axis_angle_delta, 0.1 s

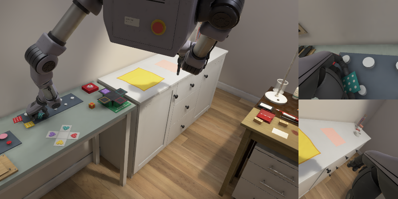R 623 -14 195, 0 0 -100, 100 0 0, 96, tips 15 -12 123, 26 105 124, 5 106 125, -16 106 122, -40 102 103. L 2 597 6, 17 -3 -99, 45 -89 10, 23, tips 15 -20 109, 23 -72 110, 5 -43 74, -11 -40 66, -27 -37 59. Base. Camera -777 -267 872, 80 25 -55, 36 -93 10

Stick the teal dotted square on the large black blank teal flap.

left position: 0.0 0.0 0.0; gripper: 2.1; thumb: 0.0 -0.1 -0.1; index: 0.0 0.3 -0.1; middle: 0.0 0.0 -0.1; ring: 0.0 0.0 -0.1; little: 0.0 0.0 0.0
base: 0.0 0.0 0.0
